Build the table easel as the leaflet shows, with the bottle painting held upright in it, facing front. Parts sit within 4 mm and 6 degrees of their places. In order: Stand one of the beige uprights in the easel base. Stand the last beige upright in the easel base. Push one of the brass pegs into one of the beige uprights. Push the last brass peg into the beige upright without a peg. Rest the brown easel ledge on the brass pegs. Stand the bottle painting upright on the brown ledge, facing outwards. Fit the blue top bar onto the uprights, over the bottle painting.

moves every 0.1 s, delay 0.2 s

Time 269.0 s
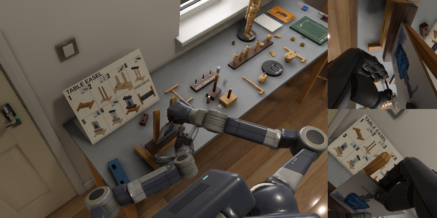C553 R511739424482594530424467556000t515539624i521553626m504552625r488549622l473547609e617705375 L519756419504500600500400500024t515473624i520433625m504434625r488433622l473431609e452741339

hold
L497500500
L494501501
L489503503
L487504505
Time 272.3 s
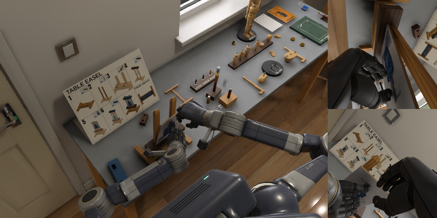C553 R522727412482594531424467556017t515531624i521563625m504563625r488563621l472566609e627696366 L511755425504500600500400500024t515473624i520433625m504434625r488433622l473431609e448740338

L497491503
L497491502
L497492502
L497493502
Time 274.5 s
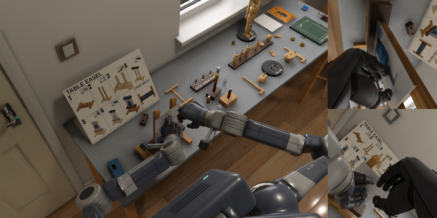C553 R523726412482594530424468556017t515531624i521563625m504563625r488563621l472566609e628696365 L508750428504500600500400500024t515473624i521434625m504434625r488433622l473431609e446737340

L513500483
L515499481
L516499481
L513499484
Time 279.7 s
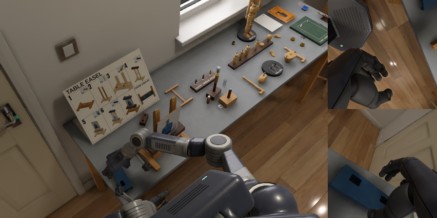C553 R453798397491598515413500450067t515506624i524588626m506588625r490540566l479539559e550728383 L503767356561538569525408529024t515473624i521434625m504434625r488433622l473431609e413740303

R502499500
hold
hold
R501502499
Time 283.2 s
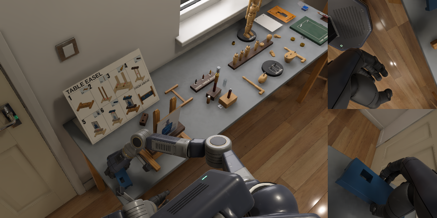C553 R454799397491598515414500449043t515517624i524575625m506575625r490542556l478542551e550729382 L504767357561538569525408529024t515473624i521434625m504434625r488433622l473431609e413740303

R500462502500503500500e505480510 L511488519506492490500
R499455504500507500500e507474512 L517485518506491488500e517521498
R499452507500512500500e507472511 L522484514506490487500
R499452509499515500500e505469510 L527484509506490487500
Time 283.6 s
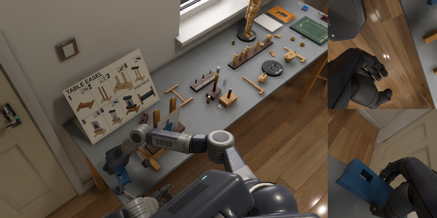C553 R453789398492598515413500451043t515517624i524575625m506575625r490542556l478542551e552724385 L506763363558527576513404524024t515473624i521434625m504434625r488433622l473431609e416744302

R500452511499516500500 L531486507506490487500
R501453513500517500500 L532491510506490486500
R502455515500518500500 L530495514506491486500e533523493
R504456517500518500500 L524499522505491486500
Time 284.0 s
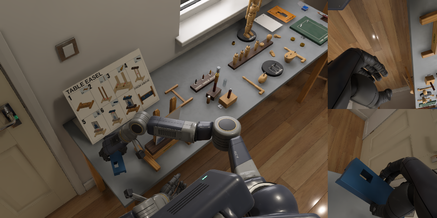C553 R453768402495599516404500471043t515517624i524574625m506575625r490542556l478542551e555710390 L517756369549509586491402516024t515473624i521434625m504434625r488433622l473431609e429755303

R507457519500517500500e504470501 L518502530504491485500
R511459521500517500500e506471501 L510504537504491485500
R515461521500518500500e508473500 L504505540504492485500
R519463521500518500500e511475499 L500505542503492485500
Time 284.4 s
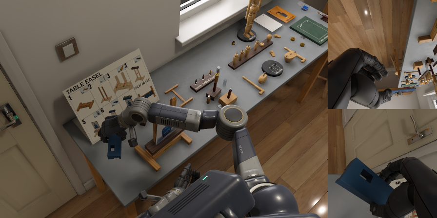C553 R454748410499599517400500497043t515517624i524574625m506575625r490542556l478542551e557696392 L527755380536493593468406505024t515473624i521434625m504434625r488433622l473431609e442764301

R524466521500517500500e514476498 L496504544502492485500
R528467521500517500500e518477497 L493503545502492485500
R532471519500517500500e520480497 L489502545501492486500
R536475516500517500500e523481496 L486501542500493487500
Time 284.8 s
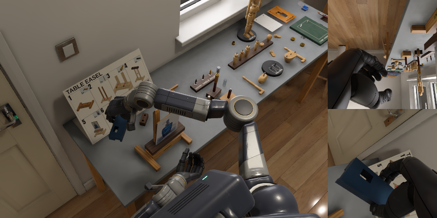C553 R463732420504599516403500524043t515517624i524574625m506575625r490542556l478542551e563685391 L527757398521482596447415496024t515473624i521434625m504434625r488433622l473431609e449765302

R539478515500518500500e524480494 L484500537500495489500
R541482513500518500500e525483493 L483499531500496492500
R542486510500517500500 L483499525500498495500
R540491508500515500500e525499496 L484499519500499497500
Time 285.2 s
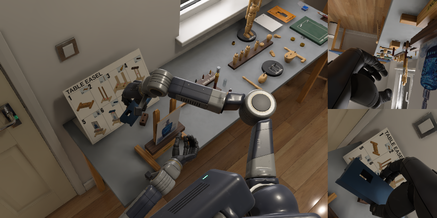C553 R479721429508599515413499550043t515517624i524574625m506575625r490542556l478542551e573675389 L521758417507479598432427489024t515473624i521434625m504434625r488433622l473431609e450763309

R537496506500513499500e523511499 L485499516
R530502504499509499500e518516501 L488499513
R521506502499506500500e514512500 L490499510
R513506500500503500500 L491499507
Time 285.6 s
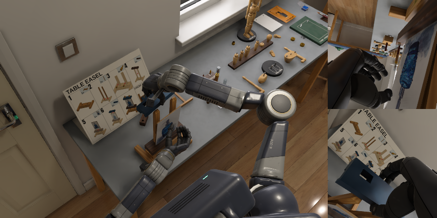C553 R496717433511599513427499569043t515517624i524574625m506575625r490542556l478542551e586674387 L514758427503479598429431487024t515473624i521434625m504434625r488433622l473431609e447760315

R506504499 L493499505
R502501498 L495499503
R500500498500500499500 L497500501
R500499499
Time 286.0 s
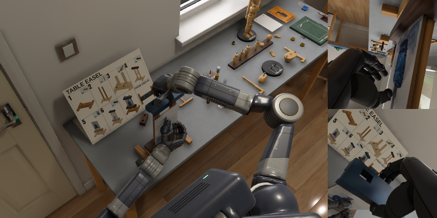C553 R503720434511599511431500573043t515517624i524574625m506575625r490542556l478542551e591678387 L510758430503479598429431487024t515473624i521434625m504434625r488433622l473431609e444757317

L500499499
hold
hold
hold
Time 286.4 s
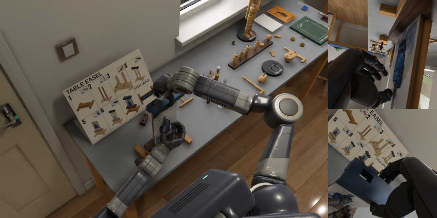C553 R504720434512599511431500573043t515517624i524574625m506575625r490542556l478542551e591677387 L509758431503479598429431487024t514473624i521434625m504434625r488433622l473431609e443756318

R499499498
R498499498 L499498498
hold
R499499498
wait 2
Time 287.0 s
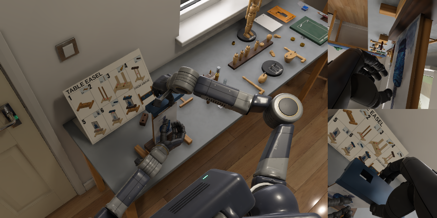C553 R503720434512599511431500573043t515517624i524574625m506575625r490542556l478542551e590677387 L509758431503479598429431487024t514473624i521434625m504434625r488433622l473431609e443756318

R499500499
R499502500
R499505500500500499500
R498507500
R498508500
R500508499
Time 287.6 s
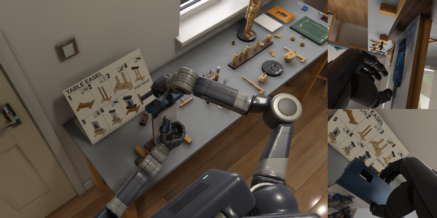C553 R503721435513599511431501573043t515517624i524574625m506575625r490542556l478542551e590678387 L509758431503479598429431487024t514473624i521434625m504434625r488433622l473431609e443756318

R500508499t503533491m500485496r500501499l500500499
R500509499
R500510498
R500511498e499504501
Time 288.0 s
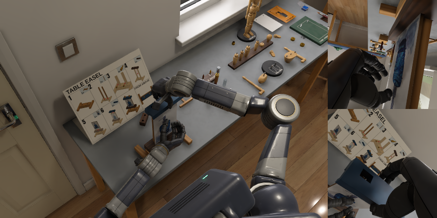C553 R502725435513599511431501573043t515517624i524574625m506575625r490542556l478542551e589680388 L509758431503479598429431487024t514473624i521434625m504434625r488433622l473431609e443756318

R500512499e498503501
R500513499
R499512498
R500511498
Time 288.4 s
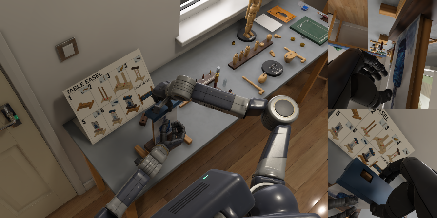C553 R502731435513599511431501573043t515517624i524575625m506575625r490543555l478542551e590682388 L509758431503479598429431487024t514473624i521434625m504434625r488433622l473431609e443756318

R500508499
R500505499
hold
hold
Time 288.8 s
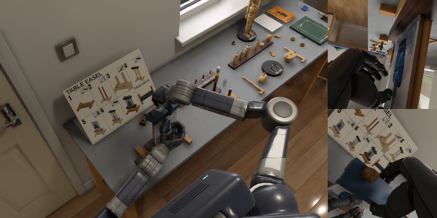C553 R502736435513599511431501573043t515517624i524575625m506575625r490543555l478542551e590685389 L509758431503479598429431487024t514473624i521434625m504434625r488433622l473431609e443756318

Rt503525495i498488498m500488497
Rt501509499i499496499m500496499
Rt500499500i500501500m500501500
Rt500498500i501502500m500502500 Lt501500500
Rt500497500i500503500m500503500
Rt500497500i500504500m500504500
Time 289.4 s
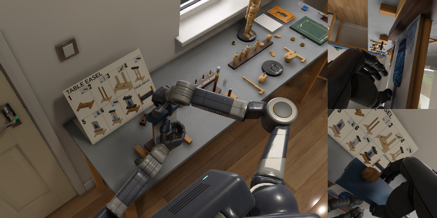C553 R502736435513599511431501573046t515515625i523576625m506576626r490543555l478542551e590685389 L509758431503479598429431487024t514473624i521434625m504434625r488433622l473431609e443756318

Rt500491500i500511500m500511500r500498504l501499504
Ri500509500r500499503l500499503
Rt500495500r500498506l501498505
Rr500499504l500499503
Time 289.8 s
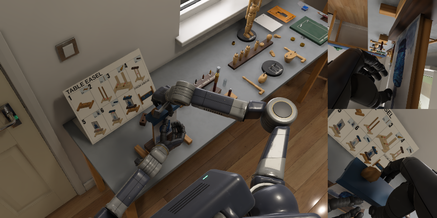C553 R502737435513599511431501573057t515510625i524582626m507582626r490542556l478541551e590685389 L509758431503479598429431487024t515473624i521434625m504434625r488433622l473431609e443756318

hold
R500495499t500501500r500500502l501500502
R500489498r500500502l501500502
R499480498r500500502
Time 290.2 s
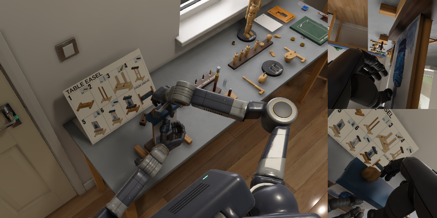C553 R502736435513599511431501573068t515505625i524587625m507588626r490541562l478539556e590685389 L509758431503479598429431487024t515473624i521434625m504434625r488433622l473431609e443756318

R500473498r500500502l500500502e497485498
R502471496r500500502 L499499500
R506471492 L498500500
R512474485 L497500501
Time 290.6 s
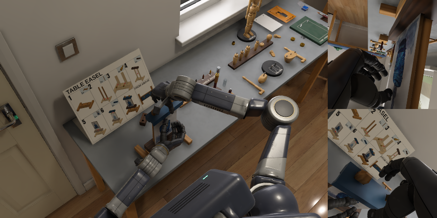C553 R502729435513599511431501573067t515506625i524587625m507588626r490540565l479539558e590681388 L509758431503479598429431487024t515473624i521434625m504434625r488433622l473431609e443756318

R518478479e515502495 L496499503
R521481476e517514497 L497499502
R521484476e516512496 L498499501t500501501
R516488481e511506496 L499499500
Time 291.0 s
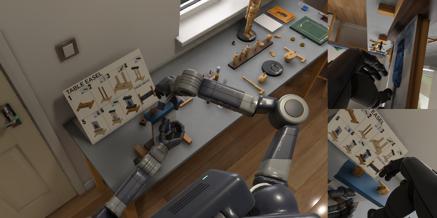C553 R508717429513599511431501573067t515506625i524587625m507588626r490541566l478539559e595678386 L508758432503479598429431487024t515472624i521434625m504434625r488433622l473431609e442755319

R510492488e505503498 L500499499t501501501
R504496494e501503500 L501499498
Re498501501 L502500496t501502500
L503500495
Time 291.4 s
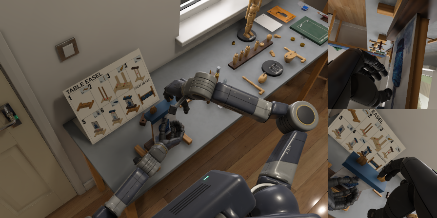C553 R515712422513599511431500573067t515506625i524587625m507588626r490541566l478539559e601681384 L508758432503479598429431487023t514472624i521434625m504434625r488433622l473431609e442755319

R499499498500500499500 L504499495
R500499498 L504499494t500499500
L503499494t500499500
L505499493
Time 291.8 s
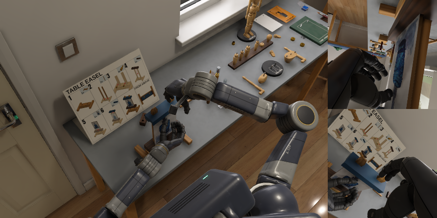C553 R515712421513599511431501573067t515506625i524587625m507588626r490541566l478539559e601681384 L509758431503479598429431487025t515473625i521434625m504434625r488433622l473431609e443756318

L507499491
L511499486
L515499482
L519500478
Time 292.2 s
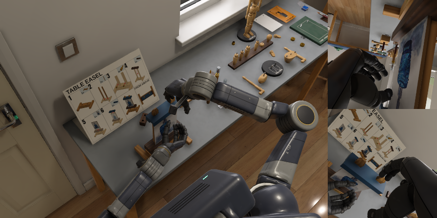C553 R515712421514598511431501573067t515506625i524587625m507588626r490541566l478539559e601681384 L511758429503479598429431487024t515473625i521434625m504434625r488433622l473431609e445758316

L520500476
L520499476
L520499477
L515499482
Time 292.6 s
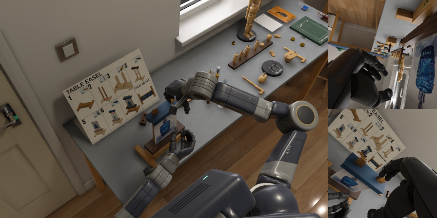C553 R515712421514598511431501573067t515506625i524587625m507588626r490541566l478539559e601681384 L519758420503479598429431488024t515472625i521434625m504434625r488433622l473431609e451763310

L509499489
L504500494
hold
hold
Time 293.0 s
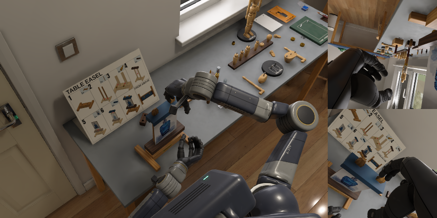C553 R515712421514598511431501573067t515506625i524587625m507588626r490541566l478539559e601681384 L526758413503479598429431487024t515472625i521434625m504434625r488433622l473431609e456766306

L499499499
hold
hold
hold
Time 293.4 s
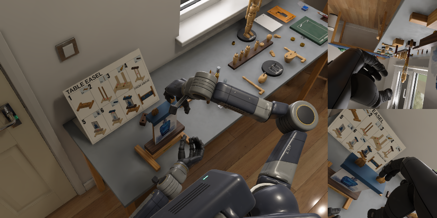C553 R515712421514598511431501573067t515506625i524587625m507588626r490541566l478539559e601681384 L527758412503479598429431487024t515472625i521434625m504434625r488433622l473431609e456766306

hold
hold
hold
hold
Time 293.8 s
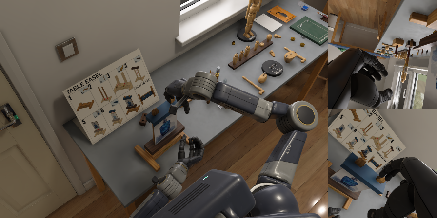C553 R515712421514598511431501573067t515506625i524587625m507588626r490541566l478539559e601681384 L527758412503479598429431487024t515472625i521434625m504434625r488433622l473431609e456766306

done
